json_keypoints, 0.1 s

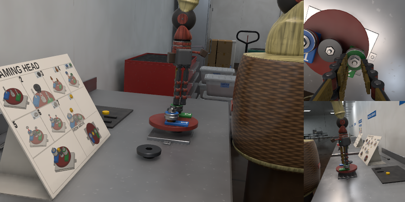R 391 7 116, 0 0 -100, 39 -92 0, 26. Camera 264 1150 373, 19 -95 -23, -98 -20 5
{"arm": {"points": [391.5, 6.7, 235.9, 382.5, 28.0, 116.0, 400.4, -14.0, 115.9]}}

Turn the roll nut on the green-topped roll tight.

{"arm": {"points": [392.1, 5.3, 236.5, 374.9, 18.8, 116.3, 411.3, -8.9, 116.7]}}
